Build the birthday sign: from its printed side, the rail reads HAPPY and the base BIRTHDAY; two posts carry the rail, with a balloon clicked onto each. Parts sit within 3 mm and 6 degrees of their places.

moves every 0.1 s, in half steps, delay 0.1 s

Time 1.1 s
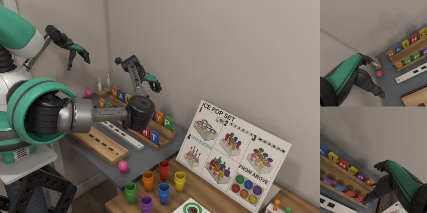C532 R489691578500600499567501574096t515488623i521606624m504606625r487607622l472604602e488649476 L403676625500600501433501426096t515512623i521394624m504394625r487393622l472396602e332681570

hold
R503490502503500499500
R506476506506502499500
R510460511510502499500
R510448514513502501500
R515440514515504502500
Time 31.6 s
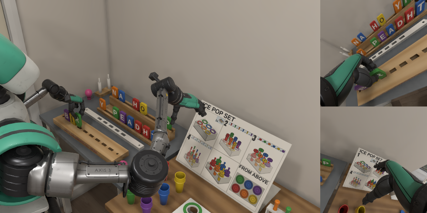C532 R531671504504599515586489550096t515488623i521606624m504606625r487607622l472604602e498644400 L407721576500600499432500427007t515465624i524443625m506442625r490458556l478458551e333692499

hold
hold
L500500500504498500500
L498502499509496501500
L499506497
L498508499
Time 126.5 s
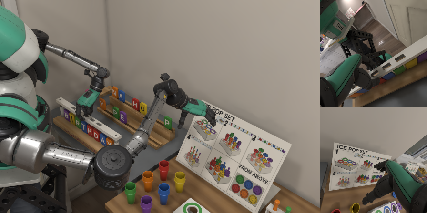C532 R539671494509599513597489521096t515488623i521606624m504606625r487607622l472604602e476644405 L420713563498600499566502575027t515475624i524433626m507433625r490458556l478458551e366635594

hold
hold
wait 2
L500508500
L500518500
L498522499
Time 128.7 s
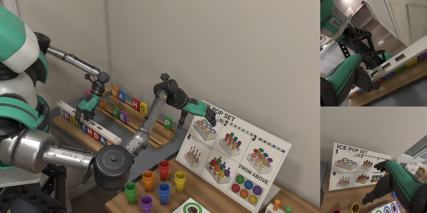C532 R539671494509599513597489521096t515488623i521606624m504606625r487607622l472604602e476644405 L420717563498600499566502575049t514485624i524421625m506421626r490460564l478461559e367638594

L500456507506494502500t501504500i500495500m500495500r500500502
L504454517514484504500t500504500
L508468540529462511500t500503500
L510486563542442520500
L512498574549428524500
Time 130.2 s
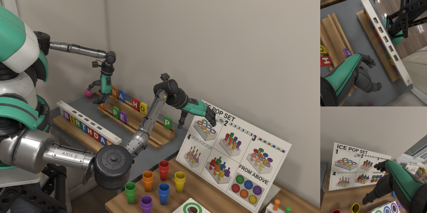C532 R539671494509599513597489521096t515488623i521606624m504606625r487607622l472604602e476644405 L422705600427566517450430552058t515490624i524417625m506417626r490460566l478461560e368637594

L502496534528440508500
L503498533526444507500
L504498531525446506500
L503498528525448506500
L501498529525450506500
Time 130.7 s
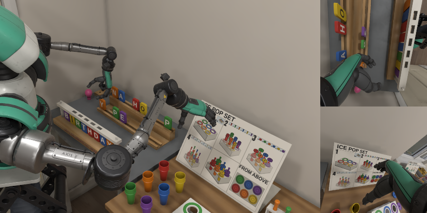C532 R539671494509599513597489521096t515488623i521606624m504606625r487607622l472604602e476644405 L423704608420559491441420504058t515490624i524417625m506417626r490460566l478461560e369638594

L501500529522450507500
L501500529522450507500
L501500529522448507500
L501500532523446505500
L500500533525444506500
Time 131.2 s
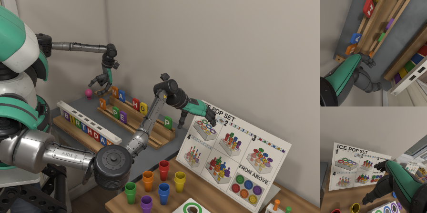C532 R539671494509599513597489521096t515488623i521606624m504606625r487607622l472604602e476644405 L424705615428559464455420460058t515490624i524417625m506417626r490460566l478461560e371639594

L497502534526444507500
L496502536526440507500
L495502537528436508500
L495502542530432509500
L491504544532428509500
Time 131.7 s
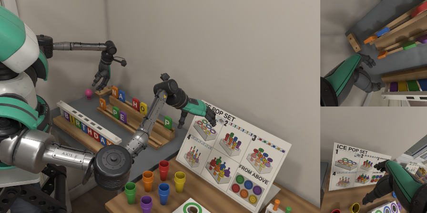C532 R539671494509599513597489521096t515488623i521606624m504606625r487607622l472604602e476644405 L424705624449566445492432427058t515490624i524417625m506417626r490460566l478461560e372641594

L488504549537424509500
L484504551539422510500
L481504552539418510500
L477504552541416510500
L471504553543416511500
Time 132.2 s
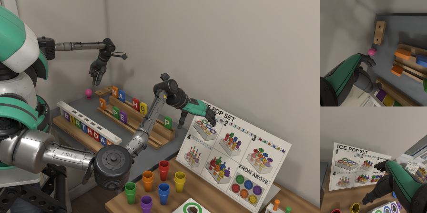C532 R539671494509599513597489521096t515488623i521606624m504606625r487607622l472604602e476644405 L421707637484582445552460425058t515490624i524417625m506417626r490460566l478461560e374643594

L465504551545416512500
L461504551545416512500
L456502548545416512500
L452500543544418513500
L449502539544422516500e509500501
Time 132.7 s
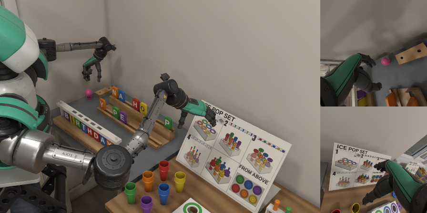C532 R539671494509599513597489521096t515488623i521606624m504606625r487607622l472604602e476644405 L411708651505597477595488472058t515490624i524417625m506417626r490460566l478461560e375645593

L456518531540432516500e519510500
L467534526531448515500e530526493
L481548514515470510500
L492554505507488504500
L498550499
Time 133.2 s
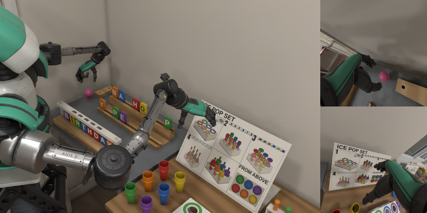C532 R539671494509599513597489521096t515488623i521606624m504606625r487607622l472604602e476644405 L404717657500600500600500509058t515490624i524417625m506417626r490460566l478461560e382650592

L501540498
L500520500
hold
hold
L500500500
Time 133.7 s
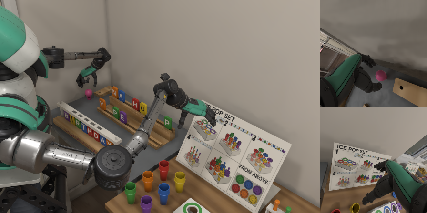C532 R539671494509599513597489521096t515488623i521606624m504606625r487607622l472604602e476644405 L404723657500600500600500509058t515490624i524417625m506417626r490460566l478461560e384652591

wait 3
L497514498
L492528497
L490540496
L495542497
L498538499
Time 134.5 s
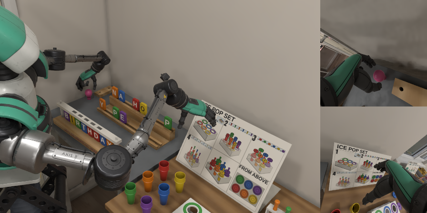C532 R539671494509599513597489521096t515488623i521606624m504606625r487607622l472604602e476644405 L402730657500600500600500509058t515490624i524417625m506417626r490460566l478461560e386656590

L500530500t500497500i500503500m500503500
L500516500t500494500i500505500m500505500
Li500505500m500505500
Lt500496500i500505500m500505500
L498500499t500496500i500505500m500506500
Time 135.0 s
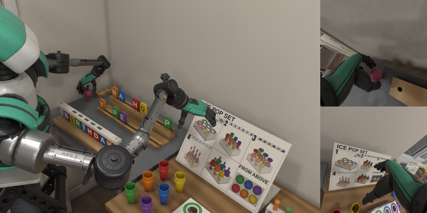C532 R539671494509599513597489521096t515488623i521606624m504606625r487607622l472604602e476644405 L403734657500600500600500509048t515485625i524421626m506421626r490460566l478461560e389658588

Lt500496500i500505500m500506500
L500500500t500496500i500505500m500506500
Lt500496500i500506500m500506500
Lt500501500i500505500m500501500
Lt500499500i500501500m500502500
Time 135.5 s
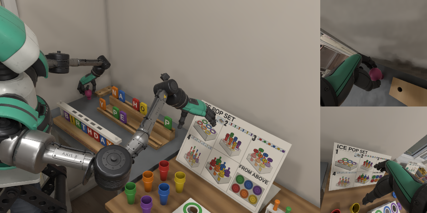C532 R539671494509599513597489521096t515488623i521606624m504606625r487607622l472604602e476644405 L403734657500600500600500509038t515482625i524429626m506429626r490460566l478461560e389658588

Lt500490498i499503499m500505498r500499499l501500499
Lt501480496i499507498m500509497r500500497l501500497
L500496500
L500484500i499508498m499509497r500500497l501500497
L500466500m499510497r500500497l501500497
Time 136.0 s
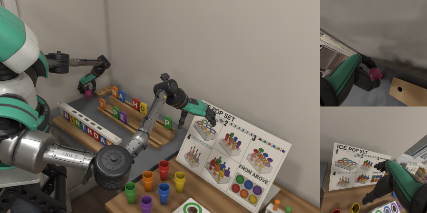C532 R539671494509599513597489521096t515488623i521606624m504606625r487607622l472604602e476644405 L403733657500600500600500509035t515480624i524430625m506430625r490460563l479461557e389657589

L500438500t502482496i499508498
L498412499r500500497l500500498
L497390501t502481496i499508498r500499497l500500498
L498380496t501478495i499510498m500511497l500500498
L491384480t501476494i499511498m500512496r500499498l500499498
